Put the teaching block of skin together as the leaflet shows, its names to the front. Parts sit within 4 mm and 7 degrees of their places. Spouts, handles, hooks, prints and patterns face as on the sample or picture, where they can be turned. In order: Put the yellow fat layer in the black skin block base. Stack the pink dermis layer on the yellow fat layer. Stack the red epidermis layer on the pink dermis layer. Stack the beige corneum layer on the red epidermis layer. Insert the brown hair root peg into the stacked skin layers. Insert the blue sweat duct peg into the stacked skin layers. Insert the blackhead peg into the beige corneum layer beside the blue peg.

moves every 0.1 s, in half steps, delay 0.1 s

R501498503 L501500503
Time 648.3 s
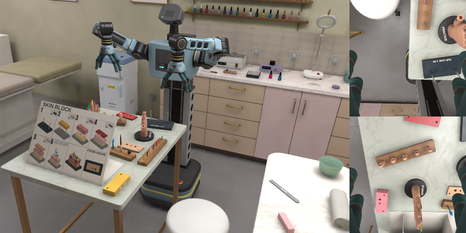C524 R407613672500600500594500467112t519434631i519566631m481566631r481434631e383572743 L505617607500600500406500533112t519566631i519434631m481434631r481566631e563574656

R491500506498508499500 L504498505500506500500
R474500512498518499500 L508498510500516500500
R456502518497530498500 L512498515500526500500
R441502523495540497500 L513498520500532500500
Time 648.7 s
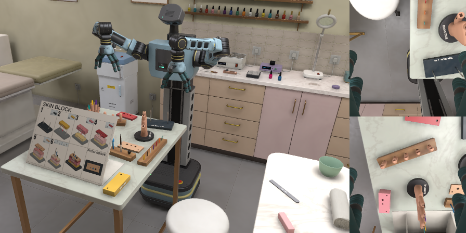C524 R405613672501600499592499462112t519434631i519566631m481566631r481434631e382573744 L506617608500600500407500538112t519566631i519434631m481434631r481566631e564574656

R436504524495544497500 L512498522500536500500
R433504524494548499500 L512498522500538500500
R433502524494548499500e487522537 L515500521500540500500
R432502526494548499500e488522538 L516500519500540500500
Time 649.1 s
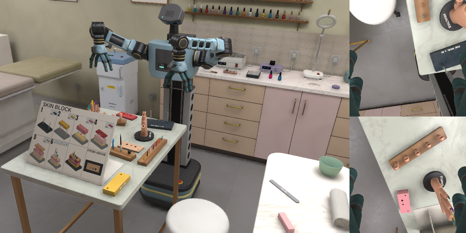C524 R394614676502600496580496440112t519434631i519566631m481566631r481434631e379577751 L508616611500600500417500556112t519566631i519434631m481434631r481566631e567574657

R432502526494548499500 L518500520500538500500
R432504526494546501500 L515498521500538500500
R433504524494546501500 L515498521500538500500
R433504524494546501500 L515498521500538500500
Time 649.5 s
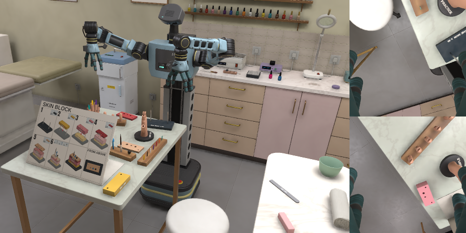C524 R382615680501600492561493421112t519434631i519566631m481566631r481434631e377582757 L510616614500600500431501573112t519566631i519434631m481434631r481566631e571575657

R433502524494548501500 L515500521502538501500
R433502524494548501500 L515500521502538501500
R433502524493548503500 L515500521502540501500
R433502524493548503500 L517500522500540500500
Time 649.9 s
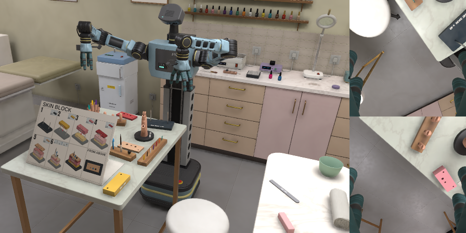C524 R371615684499599489538490408112t519434631i519566631m481566631r481434631e376586761 L512616617500600500449500586112t519566631i519434631m481434631r481566631e575576658

R432502526493548503500 L515498521500540500500
R433502524493548503500 L515498521500538500500e516500508
R433502524495548504500 L516498519500538500500
R435504525494548506500 L516500519500538500500
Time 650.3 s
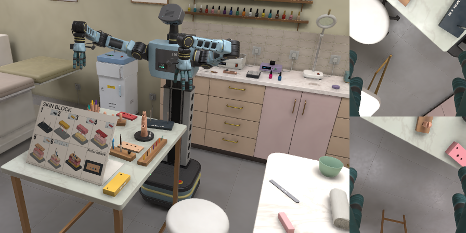C524 R359616687494599486512487402112t519434631i519566631m481566631r481434631e375590765 L514616620500600500470500595112t519566631i519434631m481434631r481566631e578577659

R435502525494546506500 L515498521500538500500
R435502525494546506500 L515498521500538500500
R433502524496546507500 L517498522500538500500
R433502524496548507500 L518500520500538500500
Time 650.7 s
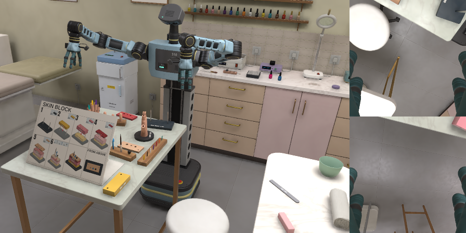C524 R348617691488598485486483402112t519434631i519566631m481566631r481434631e375593767 L516616623500600500491500600112t519566631i519434631m481434631r481566631e582578660

R434504523496548507500 L518500520501538498500
R434502523496548507500 L516500519501540498500
R434502523496548507500 L516500519500540500500
R434502523497548508500 L515500521502540501500
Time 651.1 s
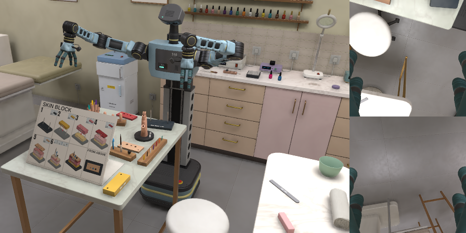C524 R337617695481597487460481410112t519434631i519566631m481566631r481434631e375594767 L519616626500600500513500599112t519566631i519434631m481434631r481566631e585579661

R436502524497548508500 L515498521502538501500
R436502524497546508500 L515498521500538500500e514500508
R434502523497546508500 L516500519500538500500
R433502524497546508500 L516500519500538500500
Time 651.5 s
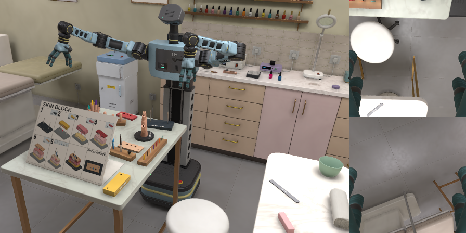C524 R325618699475597492439478424112t519434631i519566631m481566631r481434631e375593765 L521616630500600500535500594112t519566631i519434631m481434631r481566631e587580662

R433502524499548509500 L516498519500536500500
R434502523500548507500 L514498518500532500500
R434502523499548509500 L512500515501524498500
R434502520502548508500
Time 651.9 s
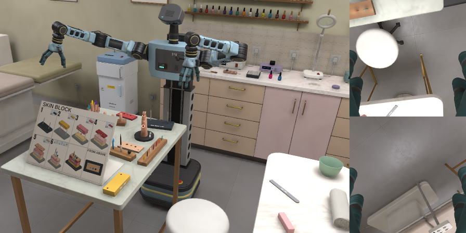C524 R314619703471596499421475444112t519434631i519566631m481566631r481434631e375591762 L523616632500600500553500585112t519566631i519434631m481434631r481566631e590581664

R438502520502544508500
R445500517502540508500 L502498501500502500500
R461500514500528507500
R479498508
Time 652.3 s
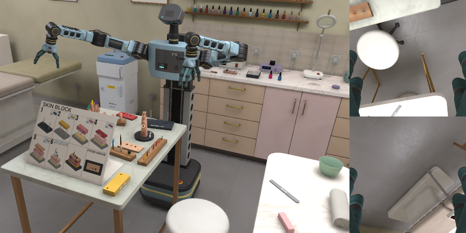C524 R303619706468595507411473464112t519434631i519566631m481566631r481434631e376587753 L523616633501600500556500583112t519566631i519434631m481434631r481566631e591581664

hold
hold
L503500502
hold
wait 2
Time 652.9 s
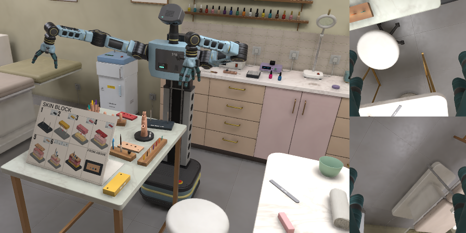C524 R301619707467594508410471468112t519434631i519566631m481566631r481434631e376587751 L523616633500600500557500583112t519566631i519434631m481434631r481566631e591581664

R505496503 L505500503
hold
R505496503
hold
hold
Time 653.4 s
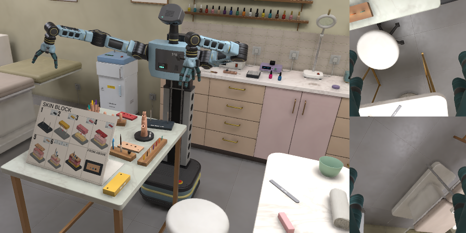C524 R301619707467594508410471468112t519434631i519566631m481566631r481434631e376587751 L524616633500600500556500583112t519566631i519434631m481434631r481566631e591582664

B500501500
B500508501
B501519502
L509500501 B502533504
B502545505
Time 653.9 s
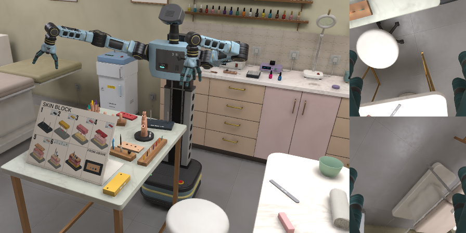C524 R303620706467594508410471468112t519434631i519566631m481566631r481434631e379587750 L526616633501600500556500583112t519566631i519434631m481434631r481566631e594582663

B502554507
B502560507
B503564508
B503565507
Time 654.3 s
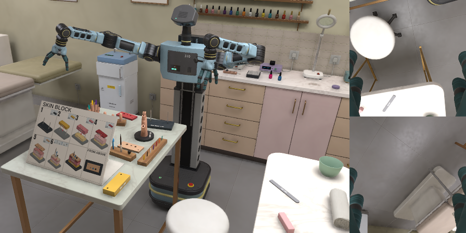C524 R326619693466594508411471466112t519434631i519566631m481566631r481434631e399587739 L550616624500600500555500584112t519566631i519434631m481434631r481566631e616582657

B502563507
B502558507
B502550507
B502539505
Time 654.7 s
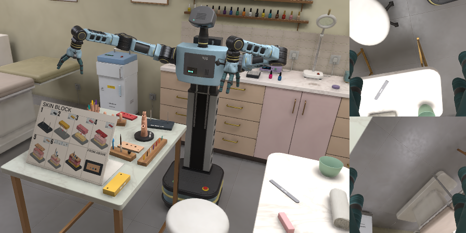C524 R352619680466594507411471464112t519434631i519566631m481566631r481434631e424587727 L577616616500600500553500585112t519566631i519434631m481434631r481566631e643582650

L495498504500500500500 B501527503
B500514501
B502507505
B508509517
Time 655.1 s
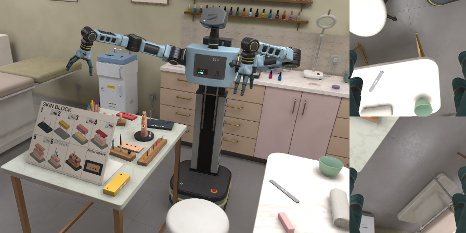C524 R365618673466594507412471463112t519434631i519566631m481566631r481434631e436587722 L591616612500600500552500585112t519566631i519434631m481434631r481566631e655582646

B516518534
B522527550
B527534561
B530538568
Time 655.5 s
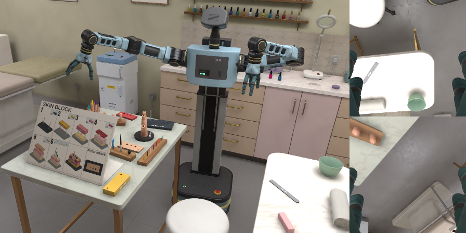C524 R373620650467594503415471456112t519434631i519566631m481566631r481434631e442587703 L604616609501600500545500590112t519566631i519434631m481434631r481566631e667582648

R504496505500502500500 B531540570
B529538567
B526532558
B521525546
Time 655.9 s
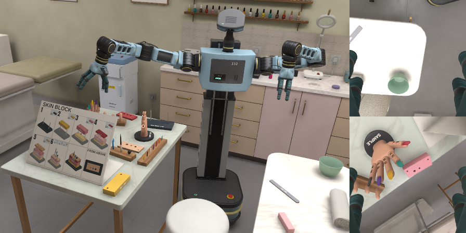C524 R407619597466594497425471440112t519434631i519566631m481566631r481434631e462587664 L642616602500600500526500597112t519566631i519434631m481434631r481566631e694582654

B514517532
B507508515
B507500508
B517496514
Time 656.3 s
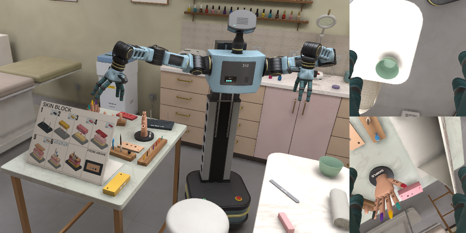C524 R428618573466594494432471433112t519434631i519566631m481566631r481434631e475587645 L661617602499600500516500599112t519566631i519434631m481434631r481566631e707582659

B530495526
B541494534
R511502486 B547494539
B547494539
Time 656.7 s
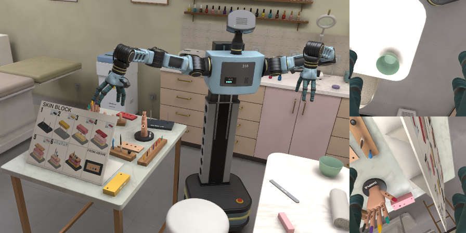C524 R434619554467594491436471429112t519434631i519566631m481566631r481434631e479587627 L664616597500600500510500600112t519566631i519434631m481434631r481566631e709582655

B541494535
B531495526
B518497516
hold
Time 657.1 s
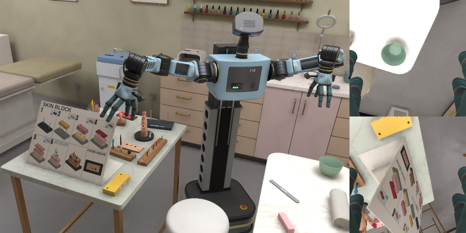C524 R451619517468594488444471422112t519434631i519566631m481566631r481434631e487587597 L675616585500600500499500600112t519566631i519434631m481434631r481566631e713582650

hold
L501498506
hold
hold
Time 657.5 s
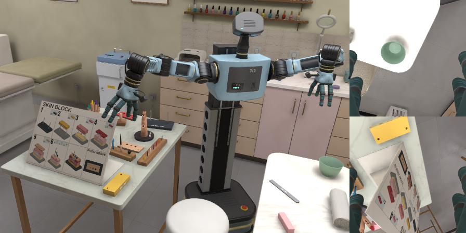C524 R452619518468594488444471422112t519434631i519566631m481566631r481434631e487587597 L676616587500600500498500600112t519566631i519434631m481434631r481566631e713582650

hold
hold
hold
R505510510501488498500t500504500i500496500m500496500r500504500
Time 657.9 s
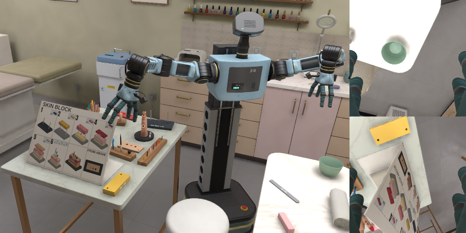C524 R452619517468594488444471422112t519434631i519566631m481566631r481434631e487587596 L676616585500600500498500600112t519566631i519434631m481434631r481566631e713582650

R511526512504476498500t500512500i500488500m500488500r500512500
R515542514506464499500t500512500
R517548515507456497500t500511500i500489500m500489500r500511500
R517550518507454497500t500511500i500490500m500490500r500510500 L501500503
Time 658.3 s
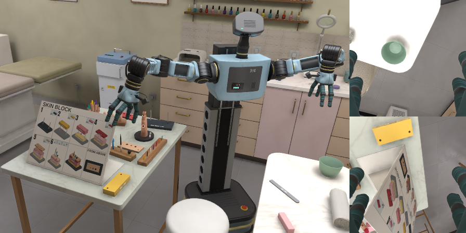C524 R453623518470594486452473416096t519444631i519557632m481557632r481443632e484589599 L676616586500600500498500600112t519566631i519434631m481434631r481566631e713582650

R516550519507452497500t500510500i500489500m500489500r500511500
R516552519507452497500t500503500i500495500m500495500r500505500
R517552518507452497500t500512499i500480499m500480499r500520499
R517552518508452498500t500503500i500496500m500496500r500504500
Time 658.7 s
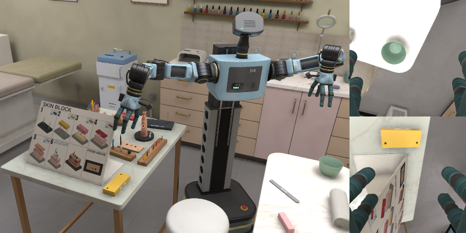C524 R456631520475595483476477406075t519455631i519546632m481546632r481454632e479595605 L676616586500600500498500600112t519566631i519434631m481434631r481566631e713582650

R517552518507454500500t500514499i500481498m500481498r500519498
R517554518507454500500t500496500i500506500m500506500r500494500
R514554518507454500500
R513554517507452500500i500510500m500510500r500490500
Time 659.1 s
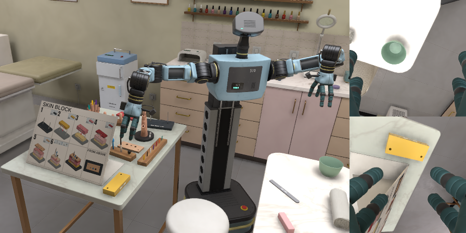C524 R459642523481596481505481402057t519462631i519535631m481535631r481465631e476601610 L676616586500600500498500600112t519566631i519434631m481434631r481566631e713582650

R509554515509452501500
R508554514508452503500
R506554513508452503500
R503556514505452503500
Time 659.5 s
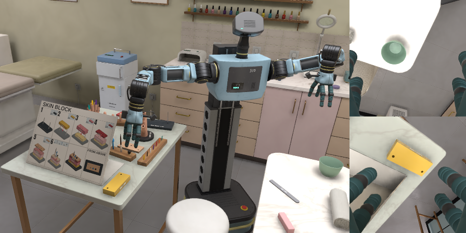C524 R460650525485597481529486405069t519457631i519543631m481543631r481457631e475603612 L676616586500600500498500600112t519566631i519434631m481434631r481566631e713582650

R502556513505452503500
R498556511505454503500
R495554509507454504500
R492556509506454506500
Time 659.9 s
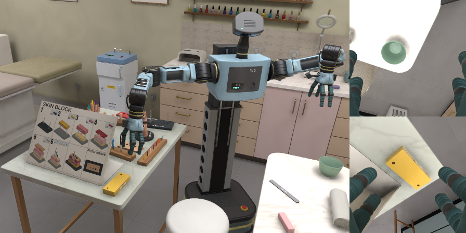C524 R460659526488597481554490416070t519457631i519543631m481543631r481457631e474605614 L676616586500600500498500600112t519566631i519434631m481434631r481566631e713582650

R490554508504452505500
R489554507504452505500
R486554508503452507500
R484554507503452507500
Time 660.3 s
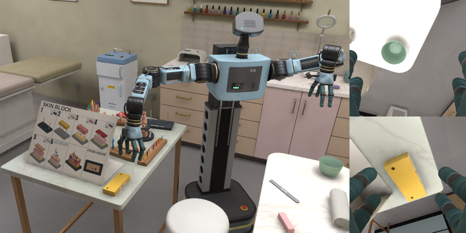C524 R459669527491598481574494433070t519457631i519543631m481543631r481457631e474606613 L676616586500600500498500600112t519566631i519434631m481434631r481566631e713582650

R482552506503454507500
R483546504503458507500
R485540502501464506500
R489526503500476504500
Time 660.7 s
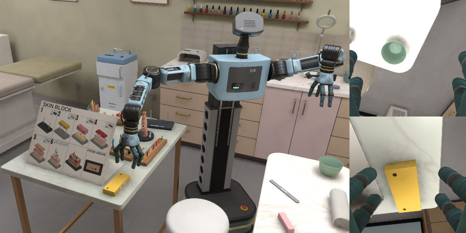C524 R456679528493598481590498457070t519457631i519543631m481543631r481457631e475606611 L676616586500600500498500600112t519566631i519434631m481434631r481566631e713582650

hold
hold
hold
hold
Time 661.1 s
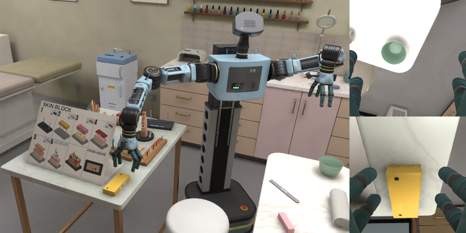C524 R455682528493598480594500465070t519457631i519543631m481543631r481457631e475606611 L676616586500600500498500600112t519566631i519434631m481434631r481566631e713582650

R495510492
R490524482
R484544469e533508438 Le499500497
R482554465
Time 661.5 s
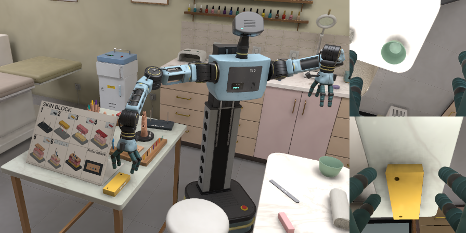C524 R453684526493598481593500465070t519457631i519543631m481543631r481457631e476606608 L676616586500600500498500600112t519566631i519434631m481434631r481566631e713582650

R486554470
R490542478
R496522488
R498508496
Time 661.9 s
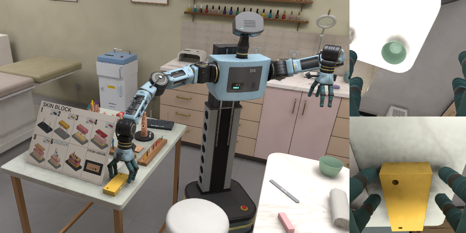C524 R451692521493598481593499464070t519457631i519543631m481543631r481457631e483609598 L676616585500600500498500600112t519566631i519434631m481434631r481566631e713582650

hold
hold
hold
Rt500506500i500494500m500494500r500506500
Rt500503500i500496500m500496500r500504500
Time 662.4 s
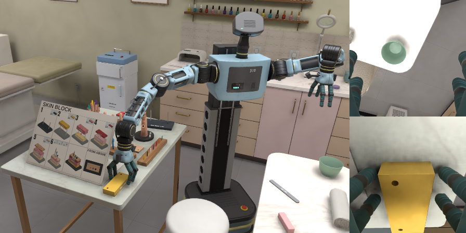C524 R451693521493598480593500464070t519457631i519543631m481543631r481457631e484611596 L676616586500600500498500600112t519566631i519434631m481434631r481566631e713582650

Rt500512499i500482498m500482498r500518498
Rt500505500i500495500m500495500r500505500
Rt500505500i500495500m500495500r500505500
Rt500506500i500490499m500490499r500510499
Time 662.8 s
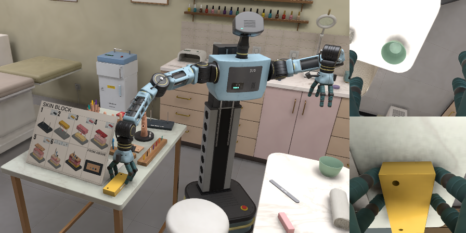C524 R451693521493598480593500464054t519465631i519535631m481535631r481465631e484611596 L676616586500600500498500600112t519566631i519434631m481434631r481566631e713582650

Rt500517497i500474494m500473494r500527494
Rt500525493i500461486m500461486r500539486
Rt500523493i500464487m500464487r500537487
Rt500520495i500468490m500468490r500532490
Rt500517496i500472492m500472492r500528492
Rt500515497i500474493m500474493r500526493
R502498501502498501500t500514498i500476494m500476494r500524494
Ri500477494m500477494r500523494
R502496504t500513497
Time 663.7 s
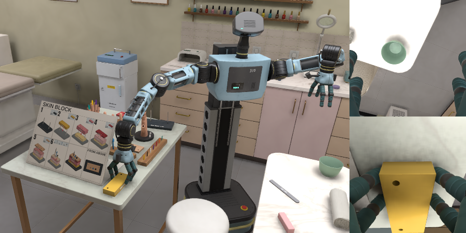C524 R451693521493598480594500465050t519467631i519533631m481533631r481467631e484611596 L676616586500600500498500600112t519566631i519434631m481434631r481566631e713582650

R505486508500500500500
R510472514
R519448526
R533426537
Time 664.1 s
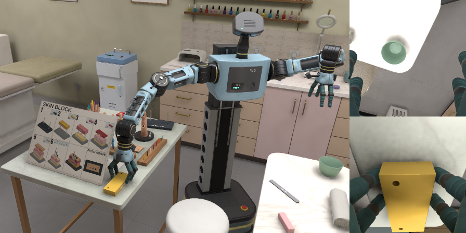C524 R451692521493598481594500465050t519466630i519533631m481533631r481467631e483610598 L676616585500600500498500600112t519566631i519434631m481434631r481566631e713582650

R558410543
R582402539
R602404533499506502500
R614410526500512500500
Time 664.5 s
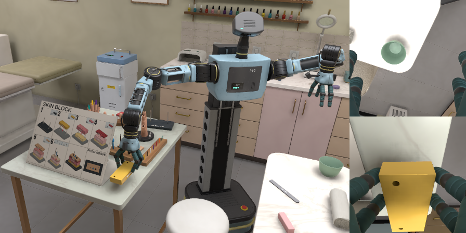C524 R459680527493598481594500465050t519466630i519533631m481533631r481466631e475606611 L676616586500600500498500600112t519566631i519434631m481434631r481566631e713582650

R625426523500524500500
R633442524500534500500
R641462524500542500500
R645476524498544499500
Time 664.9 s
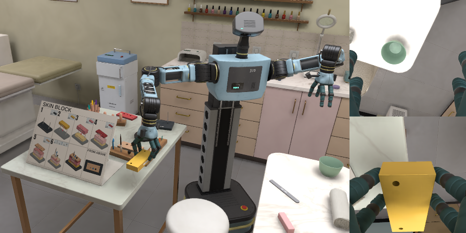C524 R478667531490598482589501455050t519466630i519533631m481533631r481467631e473607617 L676616586500600500498500600112t519566631i519434631m481434631r481566631e713582650

R646486522499544497500
R648490523501544498500
R648492523501546498500
R648492523501546498500
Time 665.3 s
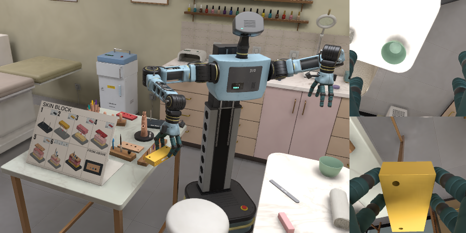C524 R501664534486598484575500434050t519466630i519533631m481533631r481467631e475605611 L676616586500600500498500600112t519566631i519434631m481434631r481566631e713582650

R647492525501546498500e548476422
R647492525501544498500e559472416
R647492525500544500500
R647492525500544500500
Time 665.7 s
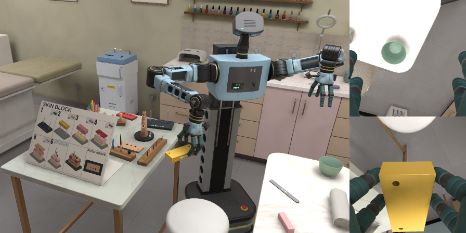C524 R524663537483598489555500417050t519466630i519533631m481533631r481467631e482601599 L676616586500600500498500600112t519566631i519434631m481434631r481566631e713582650

R648492523500546500500
R646492522499546497500
R646492522499546497500e605482426
R647492525499544497500e612484433
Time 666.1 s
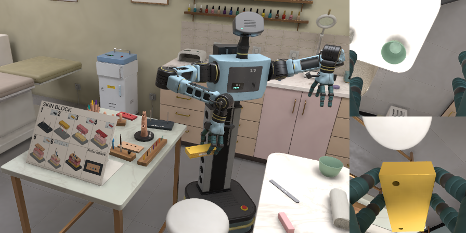C524 R551662540480598494529500404050t519466630i519533631m481533631r481467631e499597582 L676616586500600500498500600112t519566631i519434631m481434631r481566631e713582650

R647492525500544500500e620486440
R647492525500544500500e626490449
R645492524500546500500e631486459
R645492524501546498500e635492468
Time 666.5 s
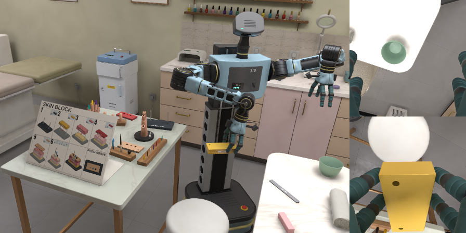C524 R571661543479598498508500400050t519466630i519533631m481533631r481467631e514596575 L676616586500600500498500600112t519566631i519434631m481434631r481566631e713582650

R645492524501546498500e636500478
R645492524499544497500e637506488
R641492524498544499500e635510499
R632494523498540499500e629510509
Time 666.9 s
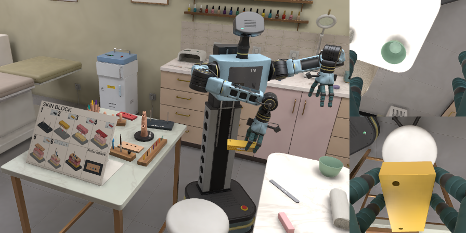C524 R595660546479598504482500402050t519466630i519533631m481533631r481467631e535595571 L676616586500600500498500600112t519566631i519434631m481434631r481566631e713582650

R608494520501534498500
R580496515499524497500
R548496511499514497500
hold
